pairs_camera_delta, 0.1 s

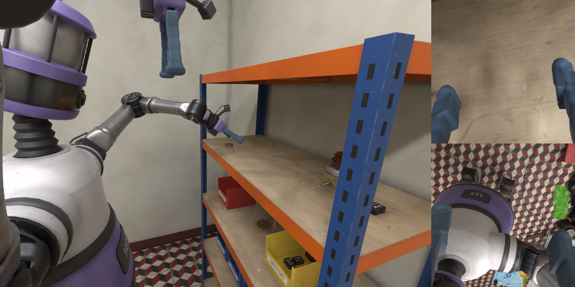R -84 -137 370, -1 96 27, 34 26 -91, 100. L 83 -28 878, 76 48 44, 37 25 -90, 96. Camera 286, 1 -96 -27

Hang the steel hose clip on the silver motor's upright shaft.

L: position x=-30 y=+0 z=+46 rotation rx=-1.2 ry=-4.5 rz=+1.3
